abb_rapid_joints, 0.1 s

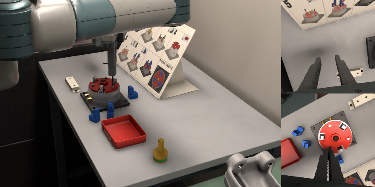R joints 88 3 -101 93 -93 79 137, 531 106 137, 0 0 -100, 72 69 0, 4. L joints 67 52 -67 93 76 -95 -158, 629 379 148, 0 0 -100, -27 -96 0, 39. Torso joints 833. Base. Camera -148 -961 735, 53 70 -48, 80 -60 1
T_ROB_R: MoveAbsJ [87.6,2.5,-101.1,92.8,-93.1,78.9,137.1], vmax, fine, tool0;
T_ROB_R: g_MoveTo 4.4;
T_ROB_L: MoveAbsJ [67.0,52.1,-67.1,93.4,76.3,-94.8,-157.7], vmax, fine, tool0;
T_ROB_L: g_MoveTo 39.3;
Set_torso [833.2];
Set_base [0.0,0.0,0.0];

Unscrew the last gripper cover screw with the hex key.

T_ROB_R: MoveAbsJ [87.9,2.4,-101.5,92.6,-92.8,78.6,103.1], vmax, fine, tool0;
T_ROB_R: g_MoveTo 0.0;
T_ROB_L: MoveAbsJ [67.0,52.1,-67.1,93.3,76.3,-94.8,-157.7], vmax, fine, tool0;
